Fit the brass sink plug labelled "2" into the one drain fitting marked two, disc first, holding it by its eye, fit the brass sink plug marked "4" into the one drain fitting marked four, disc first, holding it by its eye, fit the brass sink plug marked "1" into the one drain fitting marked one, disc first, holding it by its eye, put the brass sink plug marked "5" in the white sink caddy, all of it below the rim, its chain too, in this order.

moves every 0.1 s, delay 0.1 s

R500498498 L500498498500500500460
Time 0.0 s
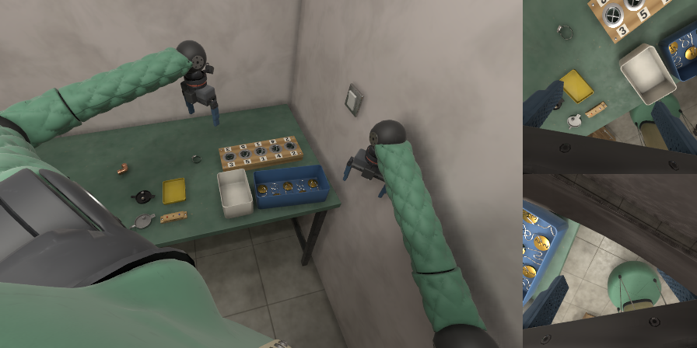C548 R581664379500600500580500441110e601655262 L448637438500600500580500441110e352589355

L503500497500501500460
L510503495500503500460
L520508493500505500460
R501499499 L530514490501507500460
L538518489501509500460
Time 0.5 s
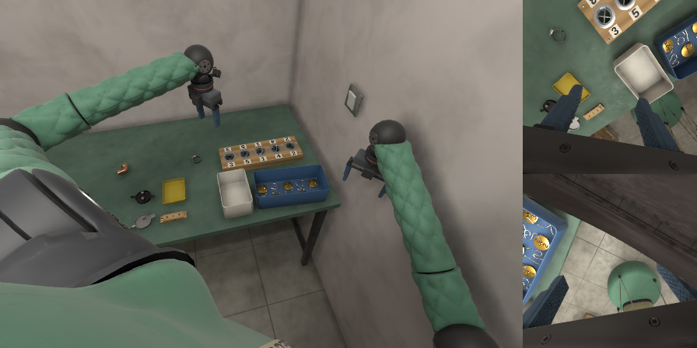C548 R581664379500600500580500441110e601655263 L454640436500600500577500436056e355592357

L542520488500510500474
L543520487500511500500
L544521486500511500500
L542520487500510500500
R499498498 L543520487500511499500
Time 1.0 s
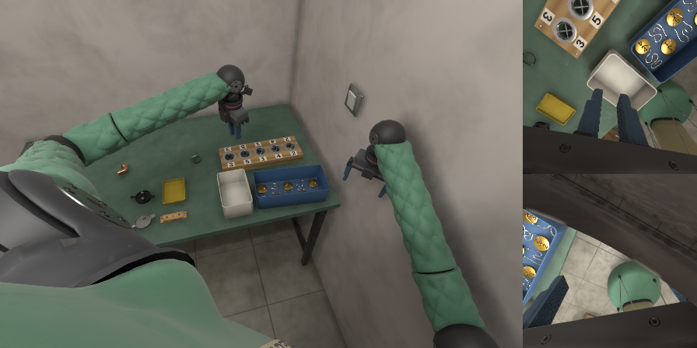C548 R581664379500600500580500441110e601655262 L477652430499600500563500422020e369609361

L544520487501511499500
L543520488501511500500
L543521487500511500500
L543521487500510500500
L544521487500511500500
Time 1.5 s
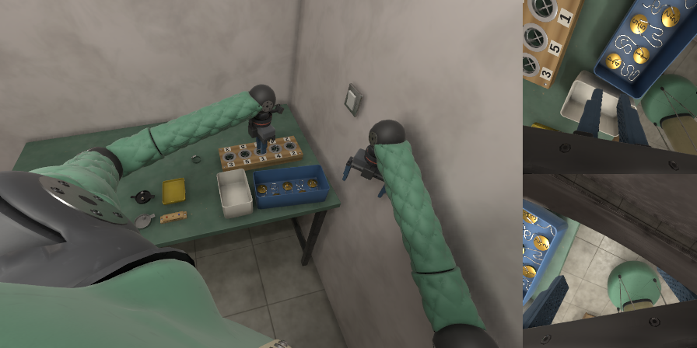C548 R581664379500600500580500441110e600655263 L501665423500600500545500411020e387623365

L544520487501511500500
L543520488501510499500
R500498498 L544521487500511499500
L543521488500511500500
L542521488500511500500
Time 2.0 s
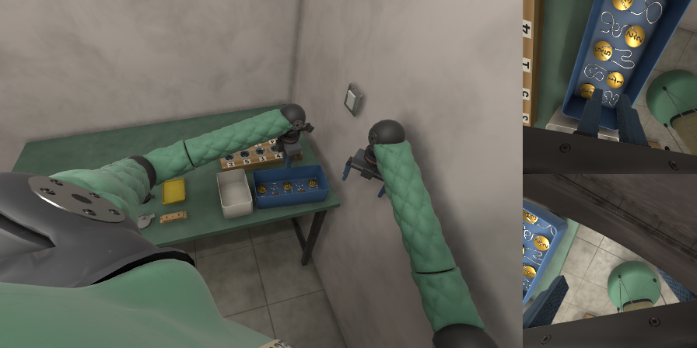C548 R580664379500600500580500441110e600655263 L525677417500600500525500403020e407633367

L537524489501510500500
L531526491501509499500
L520524493500507499500
L509518495500505500500
L502509498
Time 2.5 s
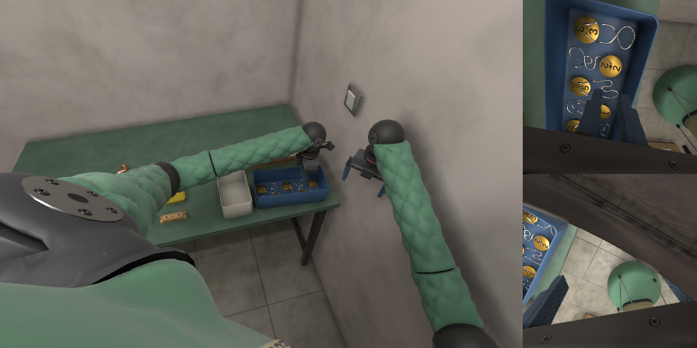C548 R580664379500600500580500441110e599655263 L540691412500600500509500400020e422639367

L500503498
hold
hold
L501498499500501500500
hold
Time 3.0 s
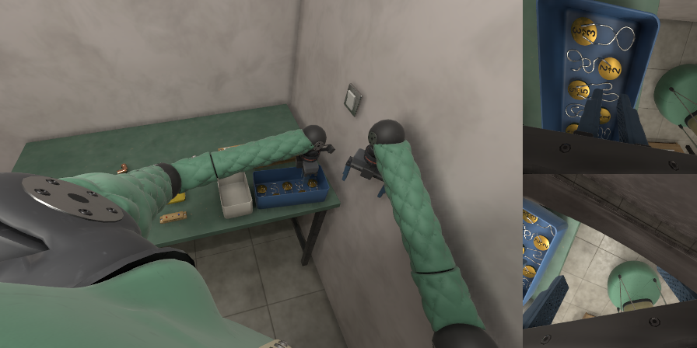C548 R580664379500600500580500441110e600655263 L541693412500600500507500400020e423640367

L500500498
L500507498
L500516499501499500500
L500528499501498500500
L501535499
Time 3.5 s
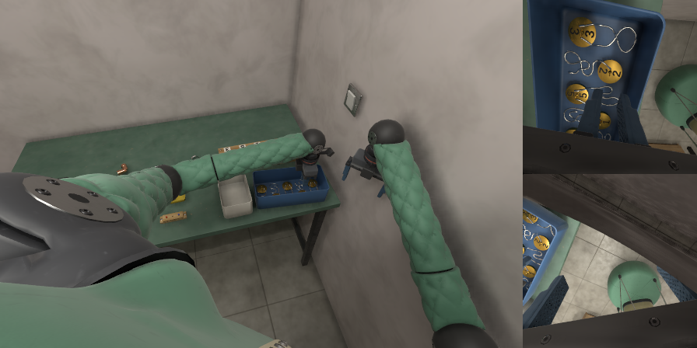C548 R580663379500600500580500441110e600655263 L541699412500600500508500400020e423641366

L501533499500499500500
L501526499
L500519499
L499513499
L499509499
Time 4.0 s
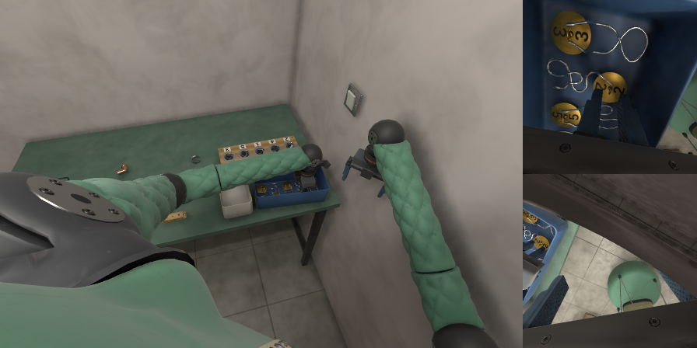C548 R580664379500600500580500441110e599655263 L541715412500600500509500400020e426646362

L500508498
L501504499
hold
hold
L500497498500499500480
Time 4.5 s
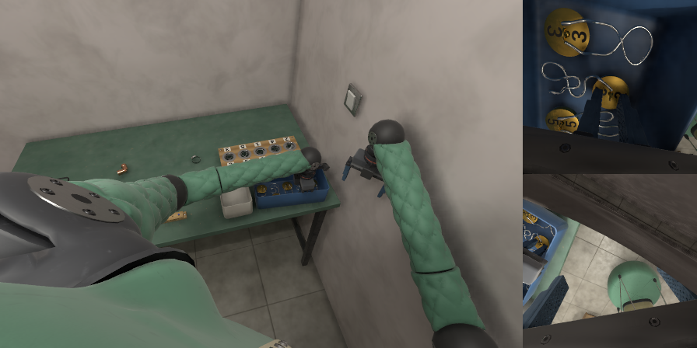C548 R580664379500600500580500441110e599655263 L541718412500600500509500400020e426647361

hold
hold
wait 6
L501497498
hold
L500497498
